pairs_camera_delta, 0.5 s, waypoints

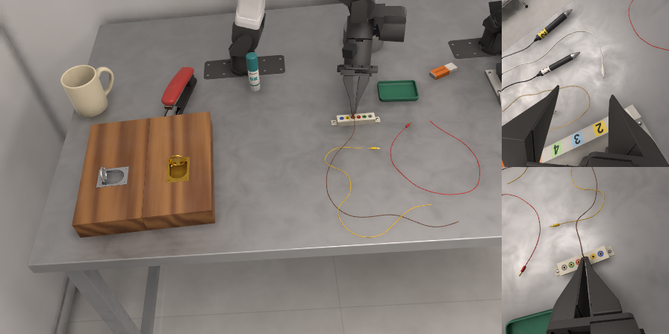R 219 -125 1054, -4 98 18, -98 -8 18, 3. L 589 -157 932, -2 95 30, -72 -22 66, 75. Camera 784, -9 -63 -77

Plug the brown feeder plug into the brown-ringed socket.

R: position x=+0 y=+3 z=+3 rotation rx=-0.1 ry=+0.2 rz=-0.1 grip=-3
